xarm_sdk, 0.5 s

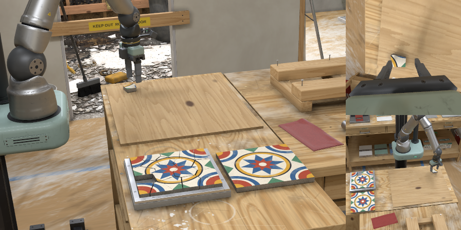R 384 257 64, 0 -1 -100, 34 -94 0, 62. Base. Camera 200 -1729 723, 15 91 -38, 98 -18 -5
arm.set_servo_cartesian([384.5, 256.9, 64.1, 179.7, 0.1, 19.8])
arm.set_gripper_position(481)
base.move(0.0, 0.0, 0.0)

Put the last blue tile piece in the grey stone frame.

arm.set_servo_cartesian([385.9, 270.6, 56.7, 179.9, -0.1, 19.8])
base.move(0.0, -0.1, 0.0)
